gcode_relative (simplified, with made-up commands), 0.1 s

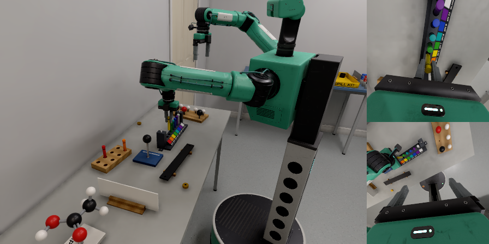R 487 8 476, 0 0 -100, 0 -100 0, 110. L 561 208 129, 0 0 -100, -95 -31 0, 16. Base. Camera -215 1117 722, 53 -72 -45, -80 -60 2

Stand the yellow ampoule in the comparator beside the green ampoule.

T2 G91 G1 X-0.6 Y0.4 Z-6.2 A0.1 B-0.4 C0.0 S11.8
